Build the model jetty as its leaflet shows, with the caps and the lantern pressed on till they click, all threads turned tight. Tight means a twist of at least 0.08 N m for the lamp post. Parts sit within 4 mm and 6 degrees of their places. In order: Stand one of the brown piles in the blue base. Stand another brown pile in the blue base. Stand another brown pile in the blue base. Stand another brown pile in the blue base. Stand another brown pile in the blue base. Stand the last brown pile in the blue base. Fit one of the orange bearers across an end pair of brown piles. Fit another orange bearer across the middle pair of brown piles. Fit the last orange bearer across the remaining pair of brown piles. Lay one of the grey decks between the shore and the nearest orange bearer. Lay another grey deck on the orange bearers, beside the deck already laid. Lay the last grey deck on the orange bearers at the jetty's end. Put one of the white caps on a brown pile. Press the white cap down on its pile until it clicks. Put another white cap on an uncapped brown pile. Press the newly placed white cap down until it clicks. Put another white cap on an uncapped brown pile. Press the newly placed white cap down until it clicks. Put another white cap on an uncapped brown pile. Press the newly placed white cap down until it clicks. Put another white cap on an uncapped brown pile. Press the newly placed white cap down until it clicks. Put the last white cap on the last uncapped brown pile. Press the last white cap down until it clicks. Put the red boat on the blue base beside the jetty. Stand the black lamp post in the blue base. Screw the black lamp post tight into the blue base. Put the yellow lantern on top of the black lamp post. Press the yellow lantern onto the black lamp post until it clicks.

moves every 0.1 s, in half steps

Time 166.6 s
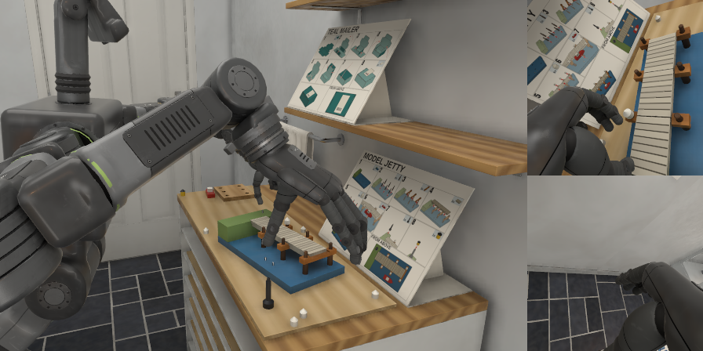C516 R517560378500600500597500477096t515488623i521606624m504606625r487607622l472604602e442539331 L501602537500600501407500538042t515482624i524425625m506425625r490460566l478460560e422545596

L375520540499576502500
L378520539499576502500
L379520538500576500500
L379526538499576502500
L382534537499574502500
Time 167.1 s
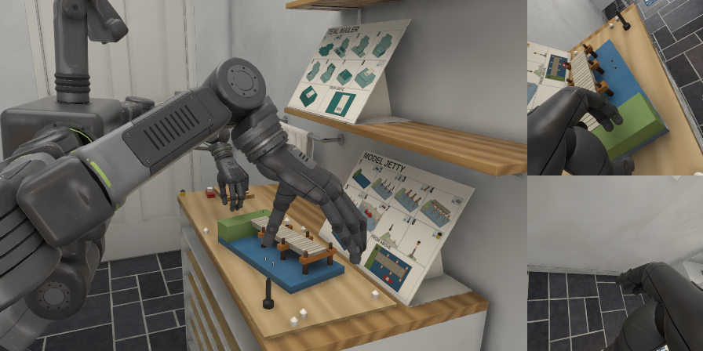C516 R517560378500600500597500477096t515488623i521606624m504606625r487607622l472604602e442539331 L471607547500600501448499585042t515482624i524425625m506425625r490460566l478460560e394545600

L396556533499566502500
L412576528499556502500
L438572520499540502500
L462550513499524502500
L485524506500510500500
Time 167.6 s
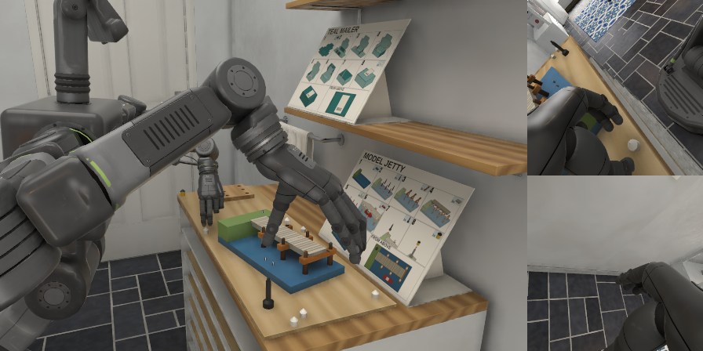C516 R517560378500600500597500477096t515488623i521606624m504606625r487607622l472604602e442539331 L454622552500600500481500598042t515482624i524425625m506425625r490460566l478460560e386545600

L495508503
L500500500
hold
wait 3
L503500500
hold
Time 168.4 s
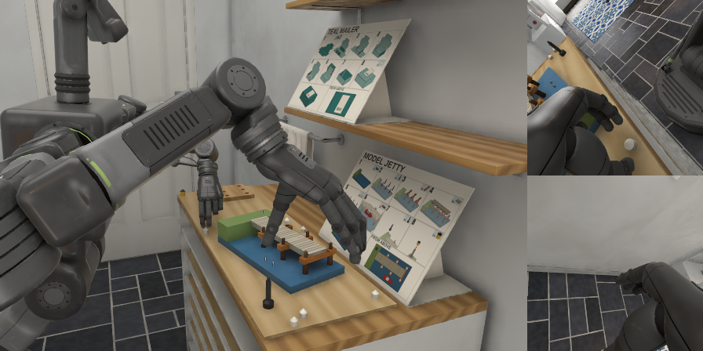C516 R517560378500600500597500477096t515488623i521606624m504606625r487607622l472604602e442539331 L454622552500600500482500598042t515482624i524425625m506425625r490460566l478460560e386545600

hold
hold
L501516498499502502500t500495500i500505500m500505500
L500532497
L498536499m500505500
L500530500t500496500i500505500m500505500
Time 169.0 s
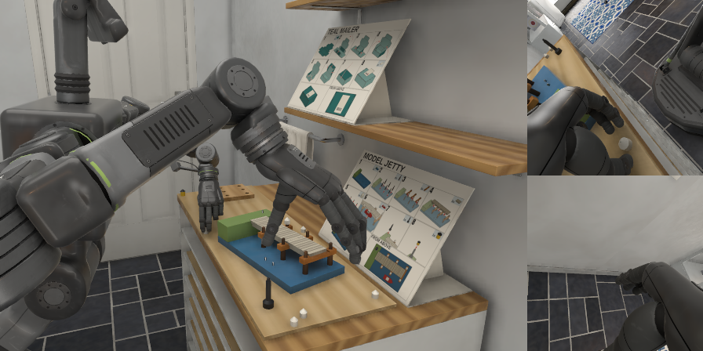C516 R517560378500600500597500477096t515488623i521606624m504606625r487607622l472604602e442539331 L454627552499600500483500598033t515478624i524429625m506430625r490460566l478460560e388546600

L500518500i500505500m500505500
Lt500497500m500505500
Lt499496500i500505500m500505500
Li500505500m500505500
Lt500495500i500505500m500505500
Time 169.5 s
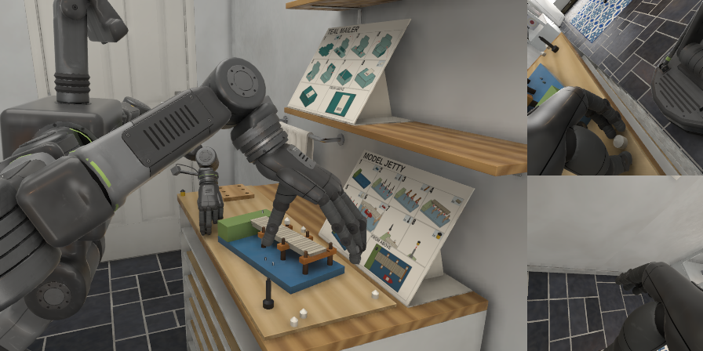C516 R517560378500600500597500477096t515488623i521606624m504606625r487607622l472604602e442539331 L454629552499600500483500598022t515474624i524436625m506437625r490460566l478460560e389547600

Lt500495500i500505500m500505500
Lt500495500i500505500m500505500
Lt500494500i500505500m500505500
Lt500494500i500505500m500505500
L500498500t500493500i500505500m500505500
